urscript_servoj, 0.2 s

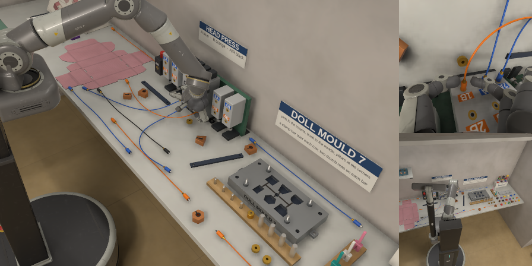R joints 17 61 -4 85 -122 -47 39, 693 -101 56, 20 37 -91, -17 93 34, 20, tips 0 -23 158, 30 125 157, 0 21 160, -30 125 157. Torso joints 867. Base. Camera -28 -1224 1107, 42 62 -66, 86 -51 6
servoj([0.2911, 1.0577, -0.0662, 1.4786, -2.1291, -0.8119, 0.6767])
rq_move(222)
set_thumb([0.000, -0.023, 0.158])
set_index([0.030, 0.125, 0.157])
set_middle([0.000, 0.021, 0.160])
set_ring([-0.030, 0.125, 0.157])
set_torso([0.867])
set_base([0.000, 0.000, 0.0000])

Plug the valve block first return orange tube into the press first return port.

servoj([0.3145, 1.0344, -0.0442, 1.4993, -2.1614, -0.8061, 0.6859])
set_ring([-0.030, 0.125, 0.156])
set_torso([0.865])
set_base([0.000, 0.000, 0.0004])
